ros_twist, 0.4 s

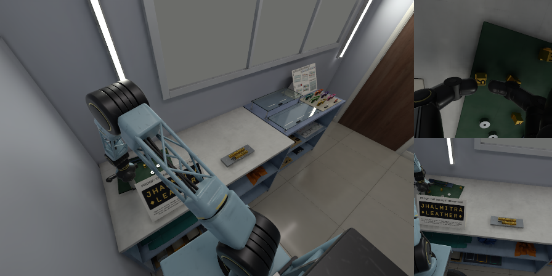R 710 272 837, 8 1 -100, 99 12 8, 15, tips 0 -21 158, 30 123 159, 0 18 161, -30 123 159. Base. Camera 12 161 1730, 62 -37 -69, -52 -86 0

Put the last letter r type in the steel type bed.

twist: {linear: {x: 0.001, y: 0.001, z: -0.016}, angular: {x: -0.01, y: -0.02, z: 0.00}}
gripper: {position: 0.008}
thumb: {thumb_x: 0.000, thumb_y: 0.014, thumb_z: 0.000}
index: {index_x: 0.000, index_y: 0.000, index_z: 0.000}
middle: {middle_x: 0.000, middle_y: -0.012, middle_z: -0.001}
ring: {ring_x: 0.000, ring_y: 0.000, ring_z: 0.000}
cmd_vel: {linear: {x: 0.000, y: 0.000}, angular: {z: 0.000}}
